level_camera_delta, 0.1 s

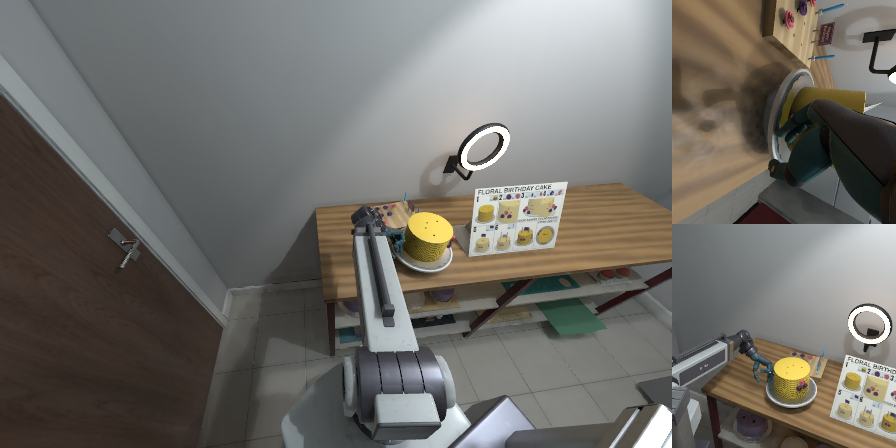R 241 724 555, 42 72 -55, 64 20 74, 35, tips 15 23 122, 23 73 122, 6 73 123, -8 31 78, -18 32 70. Base. Camera 1655, 0 71 71, 100 0 0

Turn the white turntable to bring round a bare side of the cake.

R501502499499500499501t500500500i500500500m500500500r500499499l500500500 B500500500
